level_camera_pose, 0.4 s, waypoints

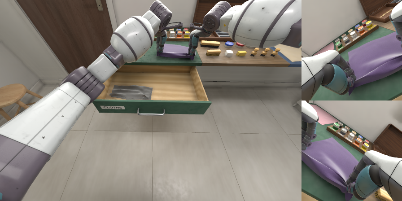R 267 380 703, -1 100 0, 2 0 100, 0, tips 22 45 153, 29 61 154, 4 58 153. L 64 381 714, 1 100 -1, -2 -1 -100, 0, tips 21 -65 147, 31 -72 154, 6 -72 152. Base. Camera 1223, 0 79 62, 100 0 0
R567595426499600500502500600000t500500500i500500500m500500500 L516595429501600499498499400000t500500500i500500500m500500500 B500500500

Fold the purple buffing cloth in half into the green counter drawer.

R567593425499600500502500600000t505537483i499474487m503490494 L516593428500600499498499400000t505481490i498521491m500506497
